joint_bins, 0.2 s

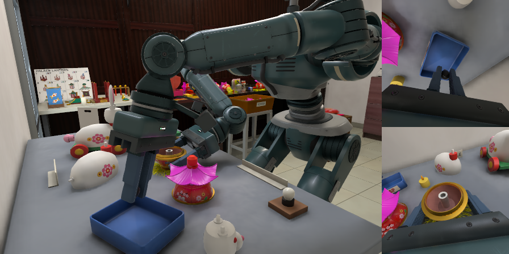R joints 91 -9 -126 89 -151 89 128, 537 45 22, 91 -15 -39, -16 -99 1, 84. L joints 95 21 -108 45 -82 66 -33, 689 231 68, 29 0 -96, 80 55 25, 18. Torso joints 256. Base. Camera 798 576 262, -51 -82 -26, -85 53 -3

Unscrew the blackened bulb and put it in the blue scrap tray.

128 128 128 128 128 128 128 171 122 131 125 136 120 113 136 1 128 128 128 128
